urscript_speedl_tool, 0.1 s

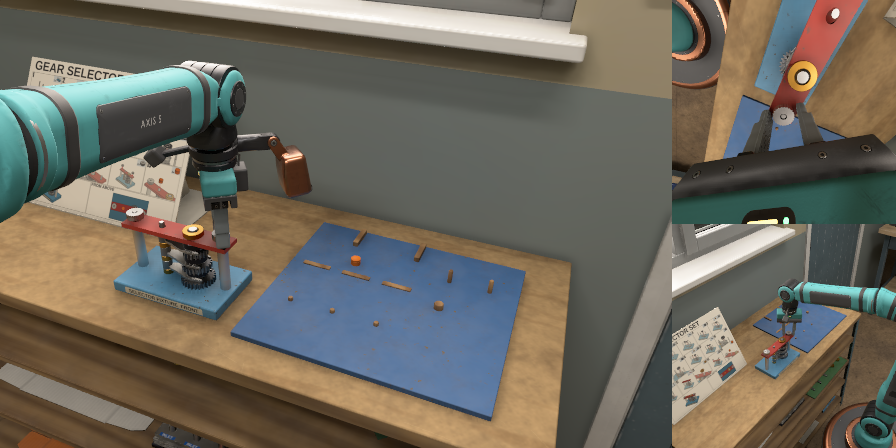R -166 490 767, 0 100 0, -27 0 96, 34. Base. Camera 619, 1 52 85, 100 -3 0

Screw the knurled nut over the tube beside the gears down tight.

speedl(in_tool([0.000, 0.000, 0.000, 0.01, -0.01, -2.03]), a=5)
rq_move(175)
set_base([0.000, 0.000, 0.00])
